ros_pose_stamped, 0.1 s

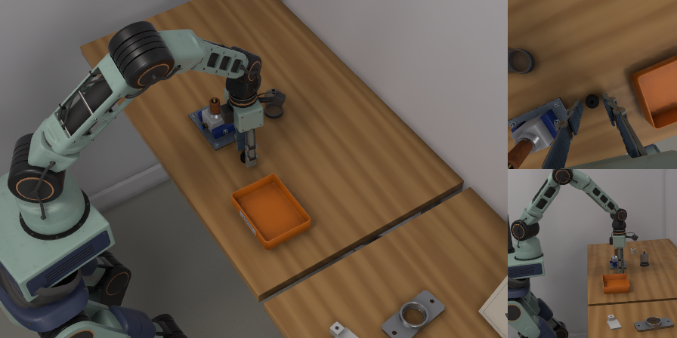R 491 -82 31, -1 0 -100, -32 -95 0, 46. Camera -272 -1069 1499, 39 49 -78, 76 -65 -3
pose: {position: {x: 0.4909, y: -0.0816, z: 0.0313}, orientation: {x: 0.987, y: -0.163, z: -0.003, w: 0.001}}
gripper: {position: 0.0459}

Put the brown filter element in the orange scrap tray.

pose: {position: {x: 0.4924, y: -0.0712, z: 0.0643}, orientation: {x: 0.988, y: -0.154, z: 0.019, w: 0.003}}
